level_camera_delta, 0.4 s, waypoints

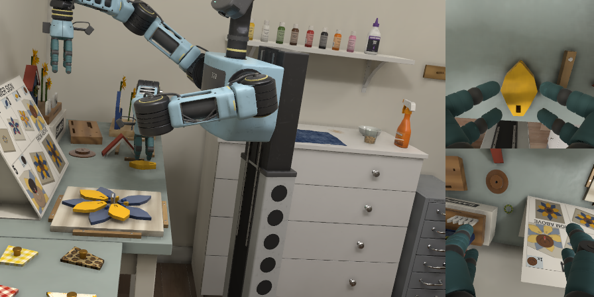R -464 203 1492, 0 100 0, 35 0 -94, 112, tips 19 -66 131, 19 66 131, -19 66 131, -19 -66 131. L -204 475 1535, 0 100 0, -21 0 98, 41, tips 18 29 113, 19 -29 113, -19 -29 113, -19 29 113. Base. Camera 1355, 3 26 97, 99 -12 0

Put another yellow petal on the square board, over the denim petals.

R500500500500500500500 L500523498501503500493t500494497i500506496m500505497r500494497
